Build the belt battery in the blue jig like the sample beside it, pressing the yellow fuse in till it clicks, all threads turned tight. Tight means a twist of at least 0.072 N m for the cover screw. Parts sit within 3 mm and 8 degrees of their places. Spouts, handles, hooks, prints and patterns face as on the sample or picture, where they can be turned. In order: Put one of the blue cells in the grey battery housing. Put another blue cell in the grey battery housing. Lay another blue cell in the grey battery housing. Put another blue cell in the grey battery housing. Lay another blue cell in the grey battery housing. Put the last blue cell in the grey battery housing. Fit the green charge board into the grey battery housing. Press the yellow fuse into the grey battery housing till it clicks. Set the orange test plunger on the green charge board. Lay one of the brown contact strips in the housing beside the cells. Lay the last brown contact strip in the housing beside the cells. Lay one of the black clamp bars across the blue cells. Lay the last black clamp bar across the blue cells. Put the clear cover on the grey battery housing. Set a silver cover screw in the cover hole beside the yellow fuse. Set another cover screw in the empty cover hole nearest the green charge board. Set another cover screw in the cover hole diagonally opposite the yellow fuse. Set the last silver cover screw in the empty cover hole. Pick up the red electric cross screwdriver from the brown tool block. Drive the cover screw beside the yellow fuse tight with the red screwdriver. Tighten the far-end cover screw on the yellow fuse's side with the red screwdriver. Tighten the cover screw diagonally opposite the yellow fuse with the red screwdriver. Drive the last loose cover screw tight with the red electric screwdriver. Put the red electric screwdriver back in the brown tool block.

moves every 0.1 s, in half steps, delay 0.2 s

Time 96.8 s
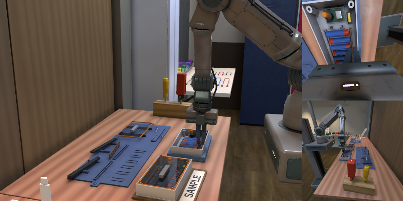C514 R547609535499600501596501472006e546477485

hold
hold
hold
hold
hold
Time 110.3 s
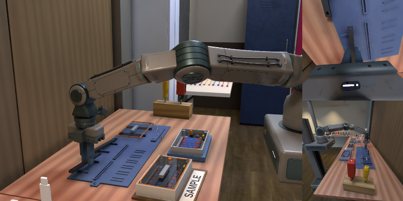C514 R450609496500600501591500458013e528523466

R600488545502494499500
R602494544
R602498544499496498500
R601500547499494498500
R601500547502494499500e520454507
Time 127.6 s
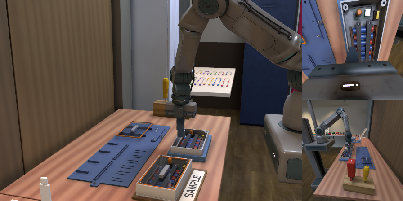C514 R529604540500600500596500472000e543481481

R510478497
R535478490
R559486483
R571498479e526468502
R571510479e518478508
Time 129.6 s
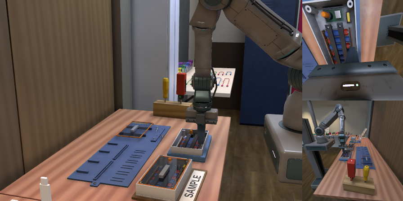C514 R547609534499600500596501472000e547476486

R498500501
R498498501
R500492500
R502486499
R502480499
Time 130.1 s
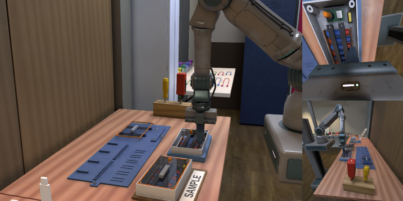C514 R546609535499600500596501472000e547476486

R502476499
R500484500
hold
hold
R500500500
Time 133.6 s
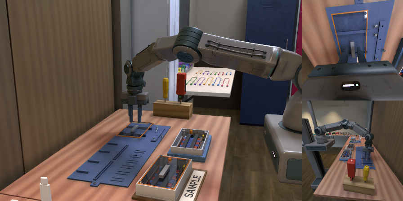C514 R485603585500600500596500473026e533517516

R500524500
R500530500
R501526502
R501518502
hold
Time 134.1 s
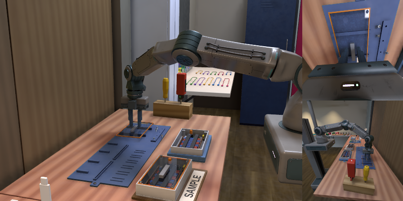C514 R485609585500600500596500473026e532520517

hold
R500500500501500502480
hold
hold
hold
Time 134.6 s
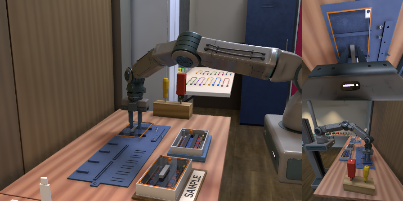C514 R485611585500600501596501473014e532521517

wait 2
R502486499
R508474493
R529466475e496456459
R554464454
R572468440
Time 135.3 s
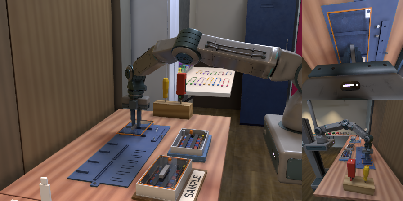C514 R488606583499600501596501473013e532516513

R581476432
R585482430
R585484430e522434440
R585484430
R585484430
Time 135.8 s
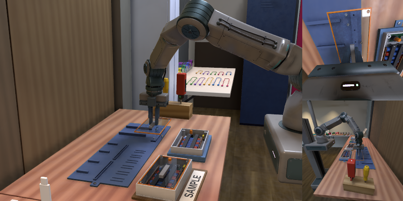C514 R509600565499600501596502472013e536494495

R586484432
R584486433
R579490436e534454463
R571496442e528464468
R550504458499500498500e519476485
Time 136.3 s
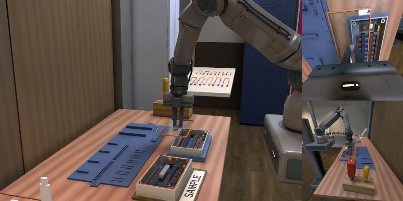C514 R531597547498600501596502472013e546478484

R529508477e510488497
R511506491e502498499
hold
hold
R500504500
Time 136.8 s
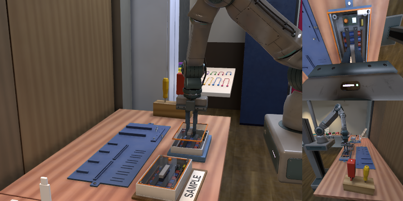C514 R539598541499600500596501472013e549474482

R500512500
R501522502
R499526503
R500524500
R499516498
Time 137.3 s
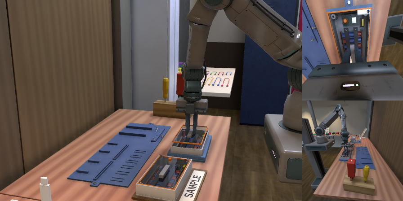C514 R539602541499600500596501472013e547476483

R500512500
R501510502
R500506500
hold
hold
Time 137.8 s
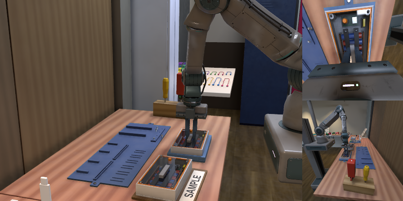C514 R539605541499600500596501472013e545478485

R501502497500502500500
R501500497500506500500
R500500500500508500500
R500500500500508500500
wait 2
R500500500500502500500
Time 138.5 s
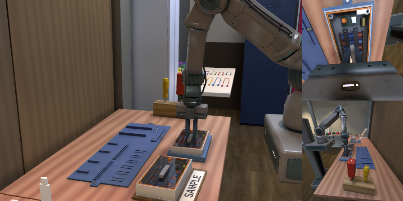C514 R539605541499600500595501470013e545478485

R500500500500496500511
hold
hold
hold
hold
hold
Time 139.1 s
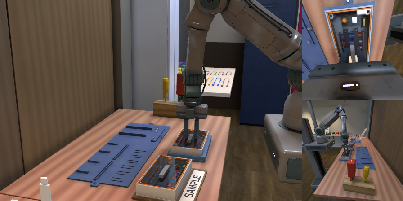C514 R539605541499600500596501471024e545478485

R500490500
R497478504
R488472523
R473472547
R461482570
R453494581500498500491
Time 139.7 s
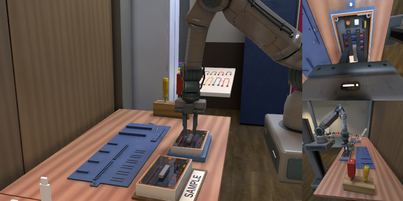C514 R537601544499600500596501471024e546477485

R450502587
R450506587e470554549
R450508587
R449508585
R450508587
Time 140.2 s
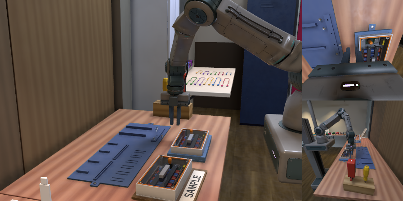C514 R523600569500600500596500472015e539490499

R452510586
R456512577
R461514565
R474514544
R486514524
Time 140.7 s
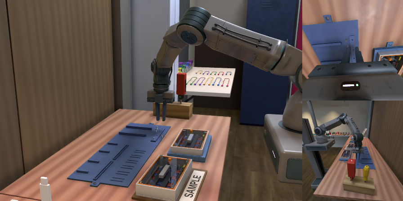C514 R510603590500600500596500473015e536505516

R494508510
hold
hold
hold
R500508500
R501516502
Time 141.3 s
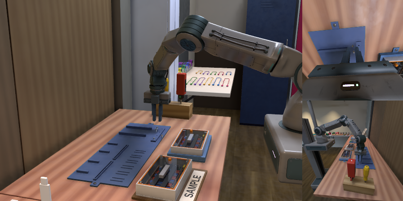C514 R509605594500600500596500473015e536508519

R501520502
R500520500
R500520500
R500518500
R500516500
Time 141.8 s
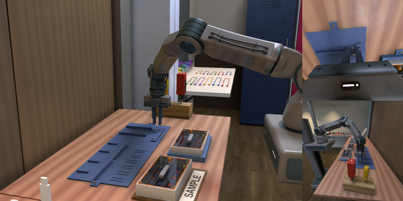C514 R509610594500600501596500473015e536511520

R500514500
R500510500
hold
hold
R500498500500500500485
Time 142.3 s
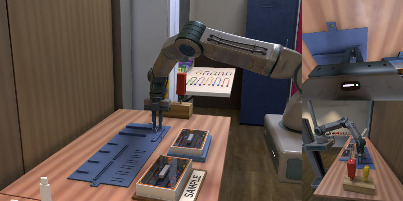C514 R509613594500600501596500473015e536513521

hold
R500500500
hold
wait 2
R502486499e498496492
R508474493
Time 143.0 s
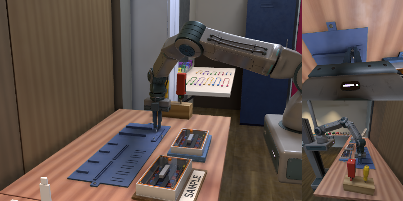C514 R509613594500600501596500473008e536513521

R530466476
R560466460
R577470446
R588476440e516432455
R591480438
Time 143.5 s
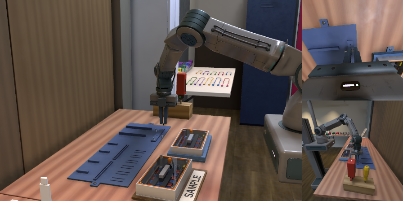C514 R518606588499600501596501472008e536504515

R590484436
R590486436
R590486439
R584490442e530452479
R577496448
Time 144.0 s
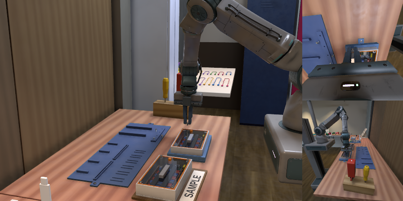C514 R542601571499600501596501472008e543485505

R553504464499500498500
R531508478
R514506492
hold
hold
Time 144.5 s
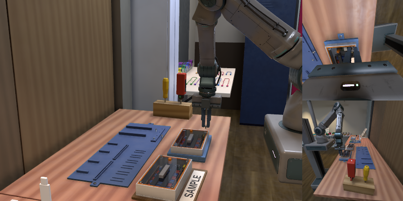C514 R557601560499600500596501472008e550476503

hold
R500504500
R500508500
R498510501
R498512501
R500512500
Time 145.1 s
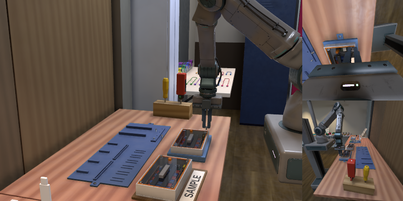C514 R557602561500600500596501472008e550476504

R500512500
hold
hold
hold
hold
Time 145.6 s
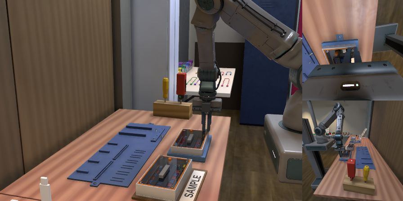C514 R557605561500600500596501472008e549478505

R499500498500500500510
R499500498500500500507
R500500500
hold
hold
hold
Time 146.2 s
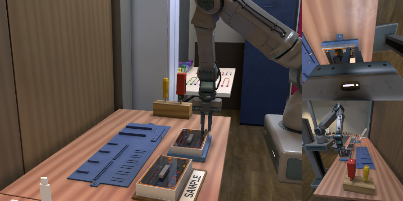C514 R557605561500600501596501472015e549478505

R497490502
R488480507
R463480520
R436484533
R419492543e467538491
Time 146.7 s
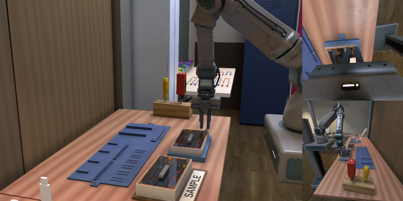C514 R553602563499600501596501472015e548478504

R412498547500500500507
R408502549
R406504550
R408506549
R410506548
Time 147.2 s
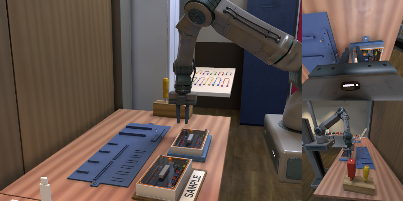C514 R532601574500600500596500472022e541487504

R415508545e480558525
R427512541
R448514526
R472514516
R490508506
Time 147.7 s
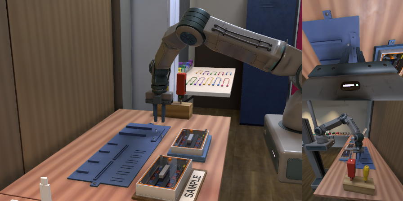C514 R508604586501600500596499473022e535505512

hold
hold
hold
hold
R501508502
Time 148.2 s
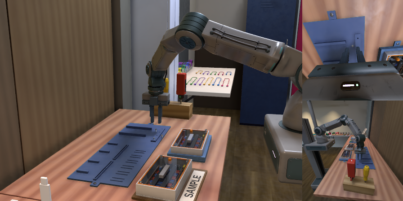C514 R507605587500600500596500473022e535506513

R501516502
R501526502
R501532502
R500530500
R500520500
R500510500
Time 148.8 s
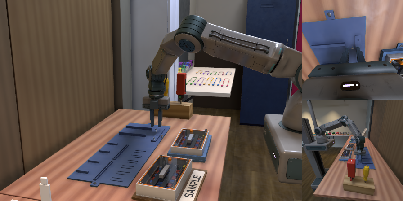C514 R507611587500600500596500473022e534510515

hold
hold
R500498500502500499478
hold
R499500498500500500500
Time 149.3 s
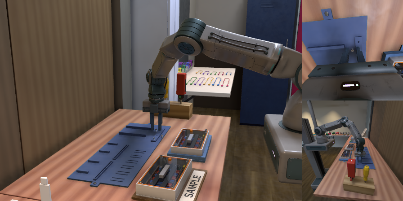C514 R507613587500600500596500473022e534511515

hold
hold
hold
R500490500
R503480498
R518468488
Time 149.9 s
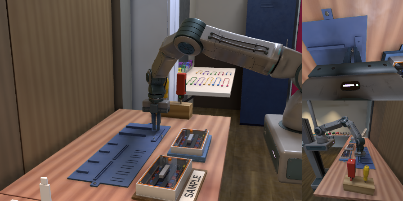C514 R507612587500600501596500473008e534510515

R536464473e506456469
R554464461e510444460
R567468451e516438459
R575474449e520438462
R574478448e522442465
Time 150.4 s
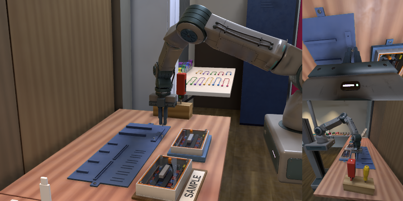C514 R518603579500600501596501473008e537497507

R565486452e521452472
R556492460e518464479
R538500474
R522506486
R508506493
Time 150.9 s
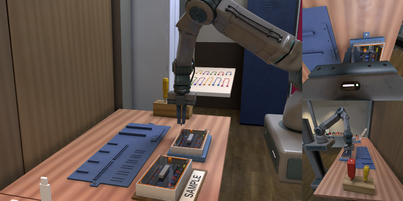C514 R534600568500600501596501472008e541486500

hold
hold
hold
R501506502
R501510502
R501512502
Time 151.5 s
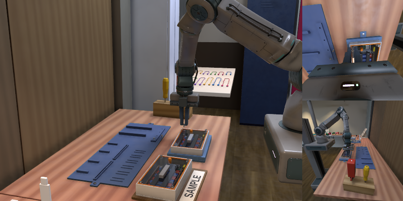C514 R535601567500600501596500472008e542485500

R500512500
R500512500
R500510500
R501506502
hold
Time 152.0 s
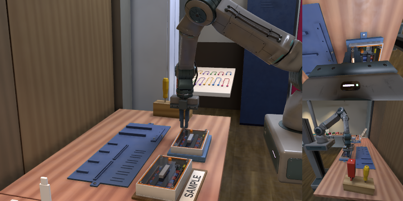C514 R535604567500600501596500472008e541487501

hold
R500502500500502500510
R500502500500502500507
hold
hold
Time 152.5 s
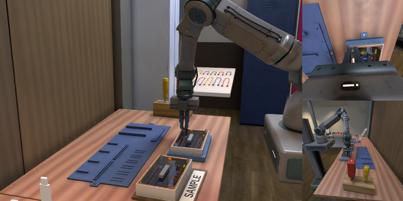C514 R535605567500600501596500472018e541487502

hold
hold
R497490499500494500500
R495482498500484500500
R485482497500464500500
R472484495500448500500
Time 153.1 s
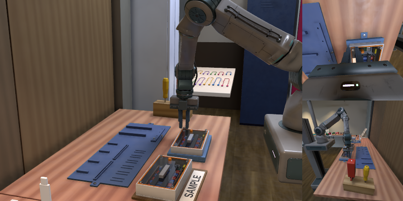C514 R535604567500600501597500475015e541487501

R458490491500440500500
R448494488500438500507e499500494
R435498486500438500500e492510490
R427504483500440500500e490514494
R427508483500440500500e488516500
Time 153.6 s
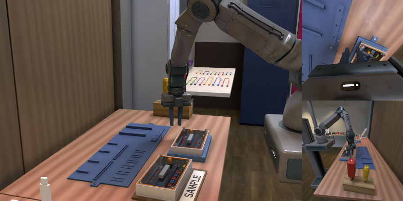C514 R525601565500600501597500525022e543484501

R432508485500438500500e489518501
R443510488498438501500e492516507
R456512490498442501500
R472512495501456502500
R486512496501472502500
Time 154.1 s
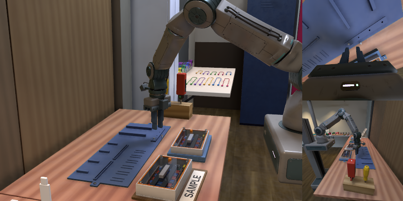C514 R506603561500600500562500578022e540489501

R495508498500486500500
hold
R500500500
hold
hold
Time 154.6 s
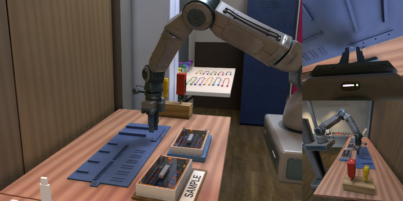C514 R504605560500600501551500586022e539490502

hold
R503506496
R503514494
R502520495
R502520499
R501520502
R500520500
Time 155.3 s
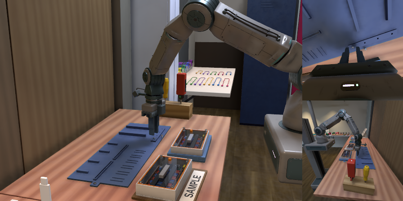C514 R504609560500600501551500586022e539492503

R500518500
R500514500
R500508500
R500504500
hold
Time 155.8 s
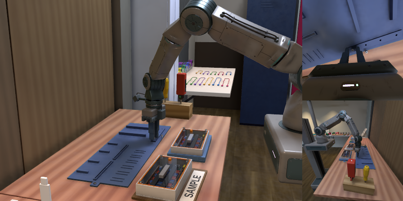C514 R504613560500600501551500586022e538494504

R500500500500500500478
hold
hold
hold
hold
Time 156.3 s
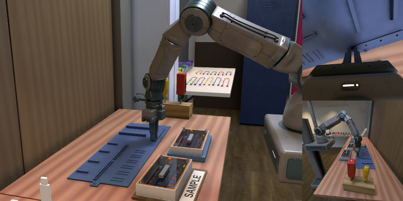C514 R504613560500600501551500586008e537494504

hold
R502488499500498500500
R503476496500492500500
R507470484500472500500
R514472467500450500500
R521474452500438500500e526452481
R530474438500436500500
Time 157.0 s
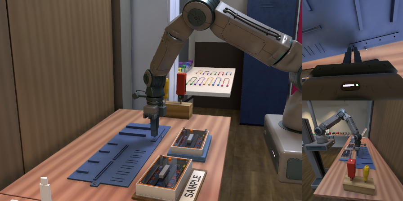C514 R506608556500600501533499594008e541488503

R536476425500438500500
R539478414499438498500
R540480411499438498500
R540484416500438500500
R535490430500438500500
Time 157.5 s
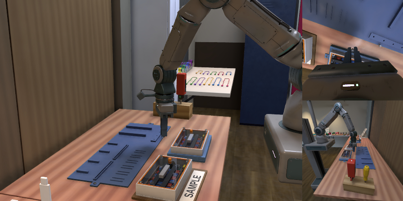C514 R514602538499600500479499598008e549475497

R525498447499440498500
R516504466499454498500
R508508482500470500500
R504506491500484500500
hold
